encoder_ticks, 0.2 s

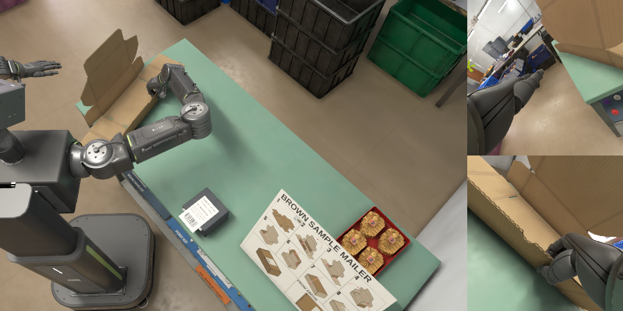R joints 91 68 -107 93 117 -49 -51, 506 -309 834, -2 -4 -100, 46 89 -5, 0, tips 13 34 102, 18 44 104, 4 44 104, -10 43 102, -23 43 92. L joints 104 51 -107 119 69 -46 42, 504 104 929, 4 -5 -100, -80 60 -6, 25, tips 47 -87 62, 23 -121 81, 3 -129 86, -15 -122 82, -34 -103 72. Torso joints 644. Base. Camera -458 -537 2084, 48 -5 -88, -4 -100 4
3080,2827,831,3111,3375,1495,1466,0,13,34,102,18,44,104,4,44,104,-10,43,102,-23,43,92,3227,2629,831,3400,2829,1521,2525,25,47,-87,62,23,-121,81,3,-129,86,-15,-122,82,-34,-103,72,644,0,0,2048

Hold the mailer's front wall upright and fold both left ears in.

3097,2846,811,3153,3295,1553,1616,0,19,68,79,16,24,93,4,32,97,-9,35,98,-23,43,92,3227,2628,830,3400,2829,1521,2525,25,47,-87,62,22,-121,81,4,-129,86,-15,-122,82,-34,-103,72,644,0,0,2048
